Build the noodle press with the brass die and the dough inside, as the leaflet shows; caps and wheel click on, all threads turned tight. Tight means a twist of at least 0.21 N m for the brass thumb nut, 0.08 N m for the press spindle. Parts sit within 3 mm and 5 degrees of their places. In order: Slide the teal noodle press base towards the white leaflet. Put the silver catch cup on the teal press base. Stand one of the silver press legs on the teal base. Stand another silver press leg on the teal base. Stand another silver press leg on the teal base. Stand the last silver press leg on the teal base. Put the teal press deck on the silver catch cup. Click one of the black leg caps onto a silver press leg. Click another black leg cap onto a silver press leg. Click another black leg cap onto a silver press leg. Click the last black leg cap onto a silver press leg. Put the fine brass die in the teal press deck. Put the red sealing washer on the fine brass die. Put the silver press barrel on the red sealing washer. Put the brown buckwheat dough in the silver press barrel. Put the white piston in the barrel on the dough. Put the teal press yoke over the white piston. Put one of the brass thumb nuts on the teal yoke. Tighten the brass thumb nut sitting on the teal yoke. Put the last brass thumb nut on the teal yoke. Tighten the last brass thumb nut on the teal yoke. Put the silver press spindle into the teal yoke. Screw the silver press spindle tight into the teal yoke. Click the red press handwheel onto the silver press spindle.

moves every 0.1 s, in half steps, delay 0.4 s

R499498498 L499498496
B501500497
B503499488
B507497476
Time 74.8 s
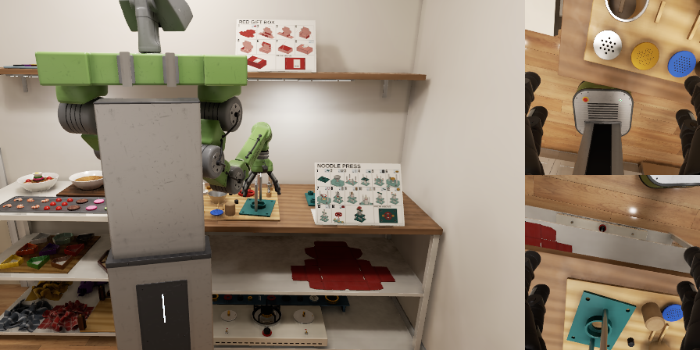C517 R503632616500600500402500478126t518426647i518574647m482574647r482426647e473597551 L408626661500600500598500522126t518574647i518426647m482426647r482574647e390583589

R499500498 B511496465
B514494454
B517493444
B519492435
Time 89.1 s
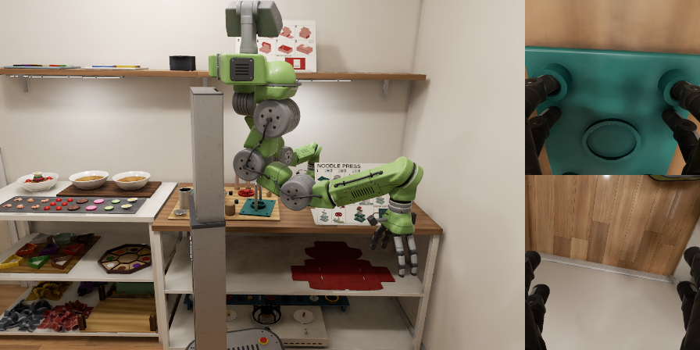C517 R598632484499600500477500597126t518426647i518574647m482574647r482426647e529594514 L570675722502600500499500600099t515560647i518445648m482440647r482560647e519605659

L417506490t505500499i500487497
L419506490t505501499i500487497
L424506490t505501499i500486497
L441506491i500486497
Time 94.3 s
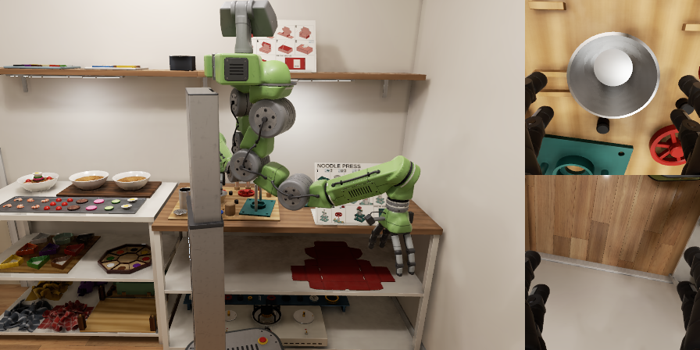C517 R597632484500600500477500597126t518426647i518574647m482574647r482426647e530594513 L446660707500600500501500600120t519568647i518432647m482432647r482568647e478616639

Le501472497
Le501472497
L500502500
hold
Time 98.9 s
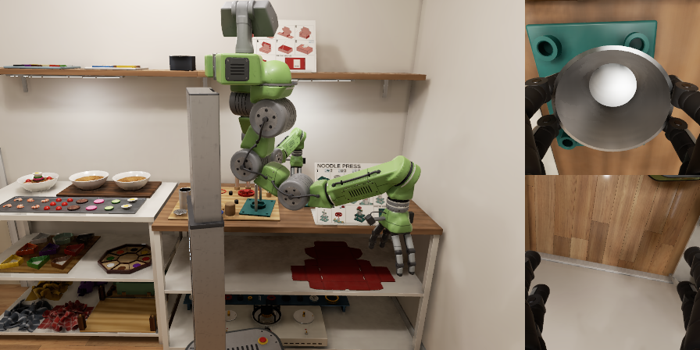C517 R597632485500600500477500597126t518426647i518574647m482574647r482426647e530594514 L552658725499600499504501600084t518553647i518453647m482454647r482547646e512606660

hold
hold
hold
hold
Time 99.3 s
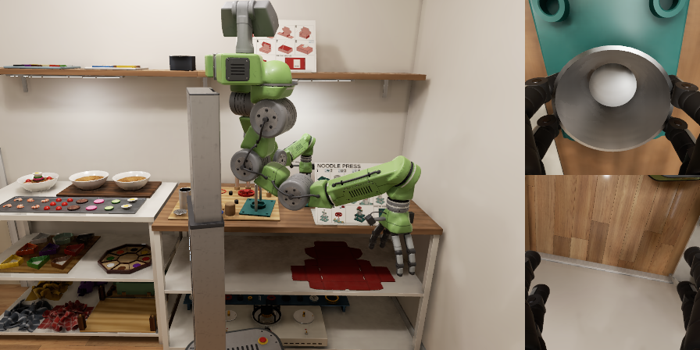C517 R597632484500600500477500597126t518426647i518574647m482574647r482426647e530594514 L562663720500600500504500600084t518553647i518453647m482454647r482547646e516607658

hold
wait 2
L497498497501500504500
L499504496
L501516496501500504500
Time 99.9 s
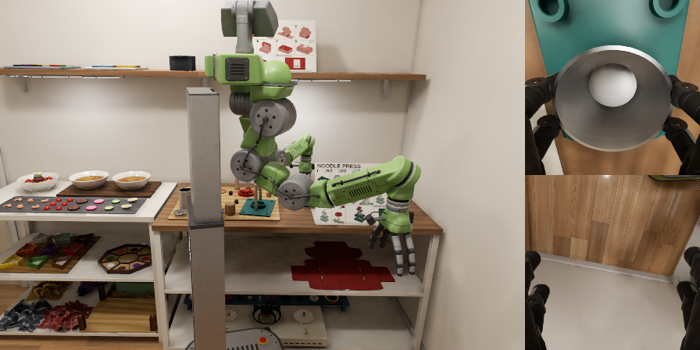C517 R597632484500600500477500597126t518426647i518574647m482574647r482426647e530594514 L562663720500600500504500600084t518553647i518453647m482454647r482547646e516607658

L499526496
L499526498
L499520498
L497514499
L497508499
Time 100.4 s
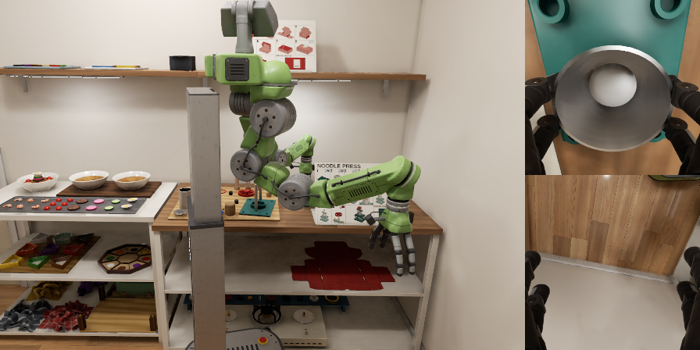C517 R597632484500600500477500597126t518426647i518574647m482574647r482426647e530594514 L561666719497600500504500600084t518553647i518453647m482454647r482547646e517607657

hold
hold
L497500499t500491500i500516499m500515499r500485500
Lt500497500i500506500m500505500r500495500
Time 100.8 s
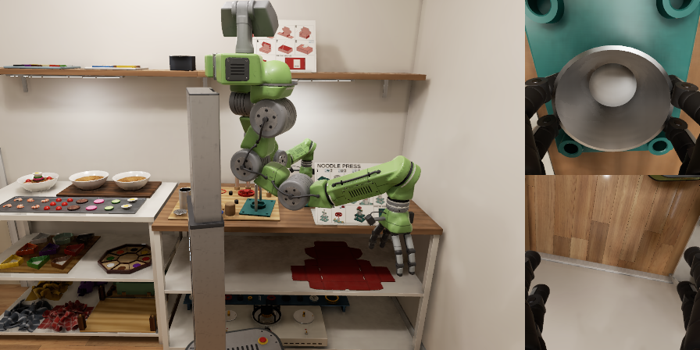C517 R597632485500600500477500597126t518426647i518574647m482574647r482426647e530594514 L562670719497600500504500600084t518553647i518453647m482454647r482547646e517607657

Lt500501500i500499500m500499500r500501500
Lt500501500i500499500m500499500r500501500
Lt500502500i500498500m500498500r500502500
Lt500502500i500498500m500498500r500502500
Lt500505500i500494500m500493500r500507500
Lt500509500i500489500m500487500r500512500
L499498498i500488500m500487500r500512500
Lt500504500
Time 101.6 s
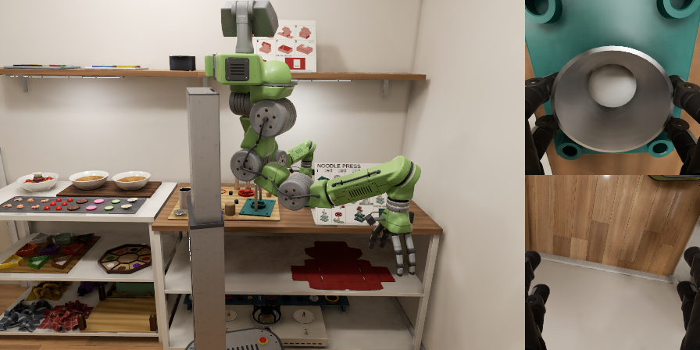C517 R597632484500600500477500597126t518426647i518574647m482574647r482426647e530594514 L561670720498600500504500600090t519556646i518450647m482451647r482550646e517607657

hold
Lt500499500
hold
hold
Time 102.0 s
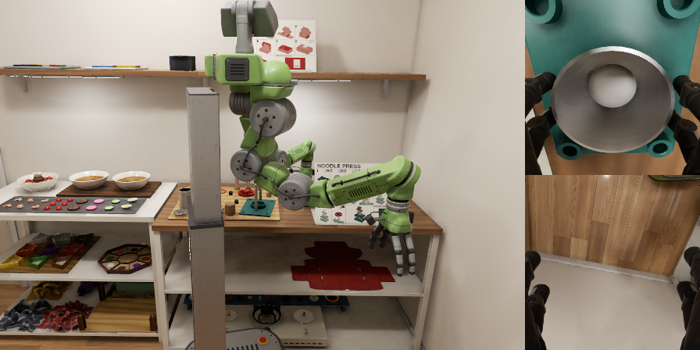C517 R597632484500600500477500597126t518426647i518574647m482574647r482426647e530594514 L561670720498600501504500600108t519564646i518439647m482439647r482561647e517607657

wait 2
L497494499
L497480499
L499464498
L499456498
L499458498
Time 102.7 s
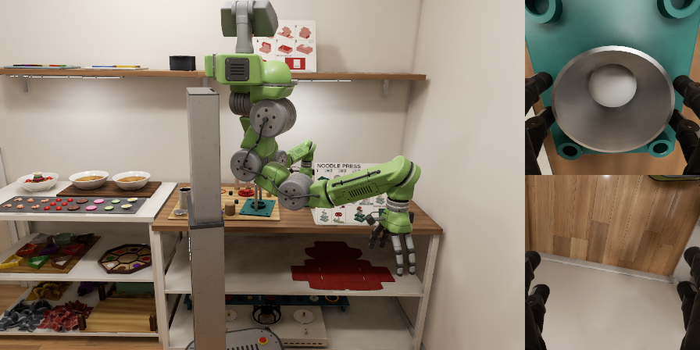C517 R597632484500600500477500597126t518426647i518574647m482574647r482426647e530594514 L562670720498600501504500600110t519563646i518437647m482437647r482562646e517607657

L497474499
L499490498498500501500
hold
hold
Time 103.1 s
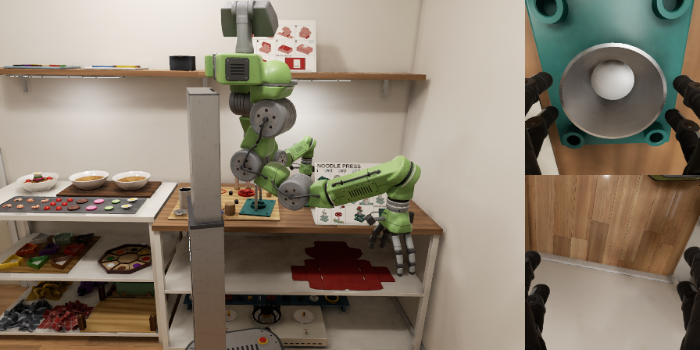C517 R597632484500600500477500597126t518426647i518574647m482574647r482426647e530594514 L562663720498600501504499600110t519563646i518437647m482437647r482563646e517606657

L492482502t500496500i500502500m500502500r500497500
L483466507t500491500i500508500m500508500r500491500
L466462519t500488500i500512500m500512500r500488500
L447468531499500498500t500490500i500512500m500512500r500487500
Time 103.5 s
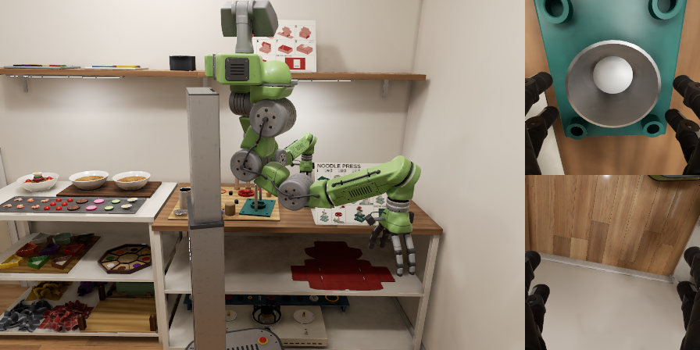C517 R597632484500600500477500597126t518426647i518574647m482574647r482426647e530594514 L562661719497600500504500600110t519563646i518437647m482437647r482563646e517606658

L428472545t500494500i500512500m500512500r500487500
L417470555t500496500i500512500m500512500r500487500
L411470557500498500500t500496500i500512500m500512500r500489500
L413468557t500494500i500505500m500505500r500495500
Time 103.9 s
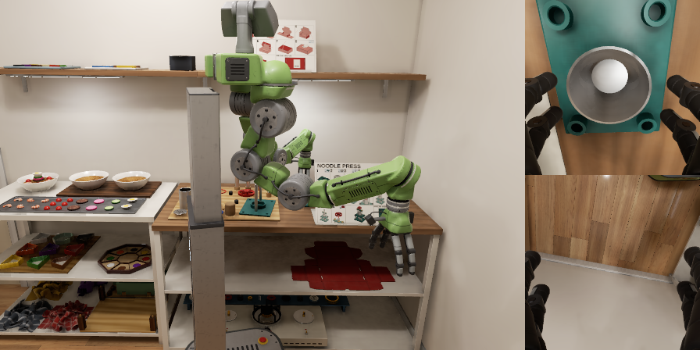C517 R597632484500600500477500597126t518426647i518574647m482574647r482426647e530594514 L557655722498600500504500600091t519553647i518446647m482446647r482553646e515605660

L413470557t500492500i500505500m500505500r500496500
L413470557501500497500t500491500i500503500r500498500
L414476554t499500500i500506500m500506500r500494500
L416482552t500496499i500512498m500512498r500488498
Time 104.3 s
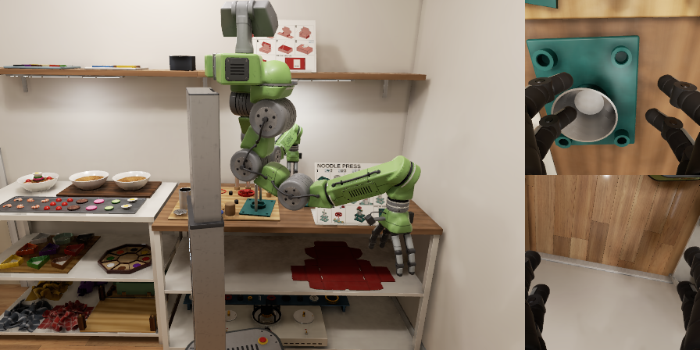C517 R597632485500600500477500597126t518426647i518574647m482574647r482426647e530594513 L540650734499600500503500600072t519547647i518459647m482459647r482539646e509602666

L414492554t500499500i500501500m500501500r500499500
L416504553t500492499i500506499m500506499r500495499
L428510545501498502500t500498501i500494501m500494501r500507501
L447508533
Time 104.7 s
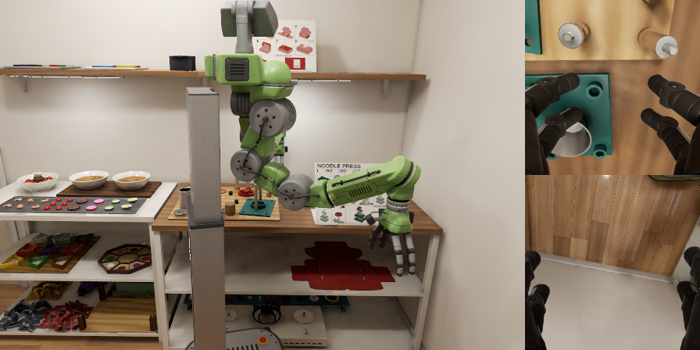C517 R597632485500600500477500597126t518426647i518574647m482574647r482426647e530594513 L524645744501600500503500600061t518540647i518463647m482463647r482537646e503599672

L471504515
L490500503502500499500
hold
hold
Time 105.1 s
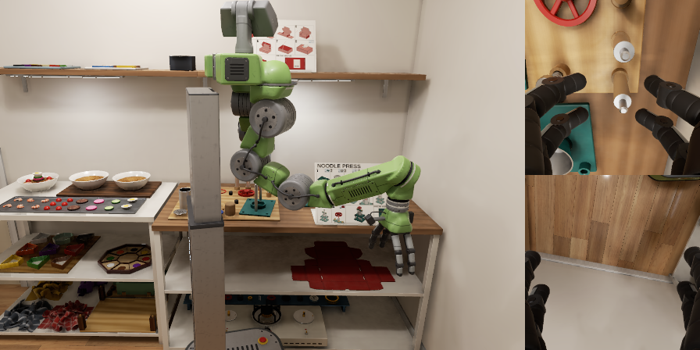C517 R597632485500600500477500597126t518426647i518574647m482574647r482426647e530594513 L508645756500600499503501600051t518535646i518468646m482468646r482532646e497593680

hold
hold
L499524498t500494500i500506500m500506500r500494500
L501548497t500488500i500511500m500511500r500489500
